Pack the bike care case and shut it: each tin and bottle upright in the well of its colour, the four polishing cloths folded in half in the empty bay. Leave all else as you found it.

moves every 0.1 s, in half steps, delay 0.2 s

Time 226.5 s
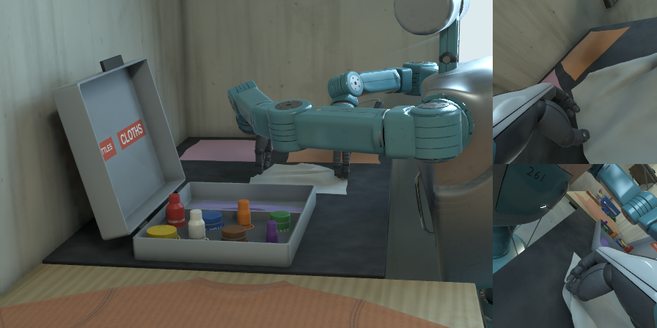C515 R557627714500600500470500405000t517544622i522555624m504554623e617582782 L508626733500600500478500402044t515482624i521424626m504423626e522581643

L501500502502500499500t500505500m500496500
hold
L501498502502500499500
L501498502
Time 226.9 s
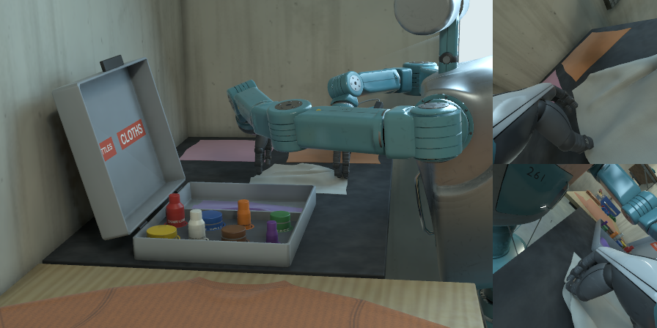C515 R557627714500600500470500405000t517544622i522555624m504554623e617582782 L508626734501600501478501403065t515493624i521413626m504413625e522581643

hold
L499500503503500501500
L499500503
L501500502502500499500
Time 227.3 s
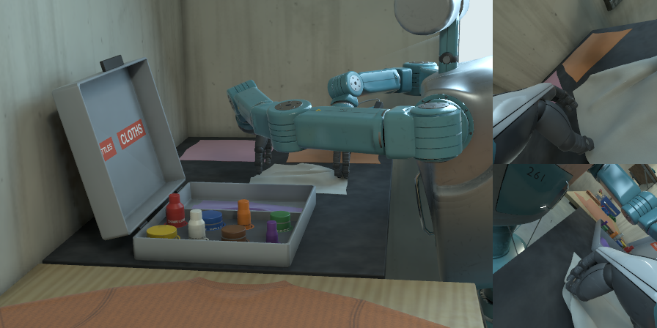C515 R557627714500600500470500405000t517544622i522555624m504554623e617582782 L508625734501600502478502403066t515494624i521413626m504413625e522582643

L501502502
L501508502
L500512500
L500514500
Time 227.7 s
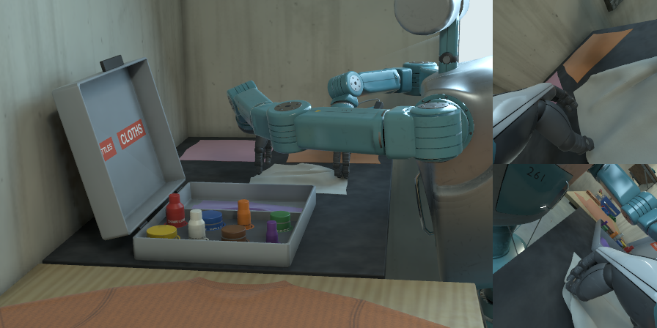C515 R557627714500600500470500405000t517544622i522555624m504554623e617582782 L508626735501600503478504403066t515494624i521413626m504413625e522582643

L500510500
L500508500
L500506500
hold
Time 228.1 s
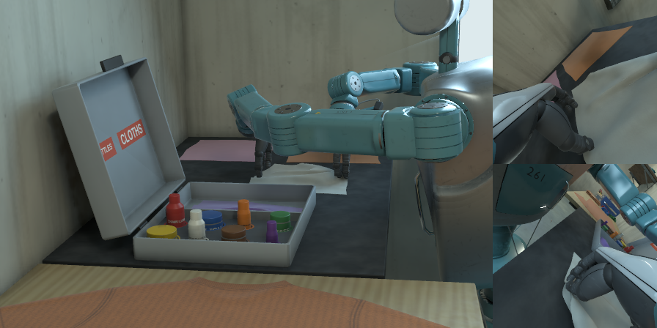C515 R557627714500600500470500405000t517544622i522555624m504554623e617582782 L508628735501600504478504403066t515494624i521413626m504413625e522584643

L500502500
hold
hold
Lt500498500m500501500
Lt500497500i500501500
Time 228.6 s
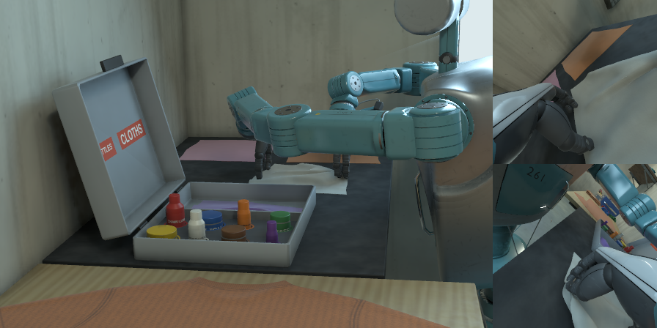C515 R557627714500600500470500405000t517544622i522555624m504554623e617582782 L508629735501600504478504403064t515492624i521413626m504414625e522584643

Lt500499500i500499500
Lt500499500
Lt500494500i500503500m500502500
Lt501488500i500508500m500504500
Lt501500500i500499500m500501500
Lt500503500i500500499m500501500
Lt500504500i500501500m500502500
Li500503500
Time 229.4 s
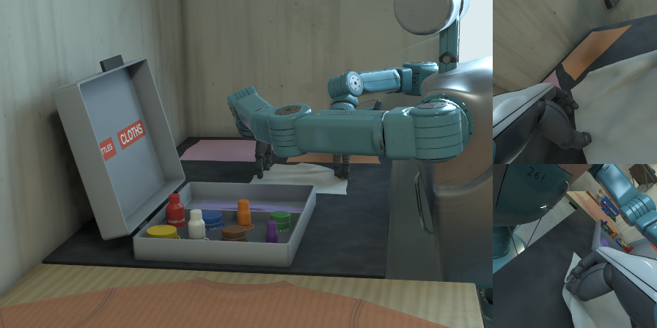C515 R557627714500600500470500405000t517544622i522555624m504554623e617582782 L508629735501600504478504403056t516486625i521416626m504416625e522584643

Li500501500m500501500
Lt500498500i500501500m500501500
Lt500493500i500504500m500502500
Lt500498500i500502500
Lt500495500i500504500m500503500
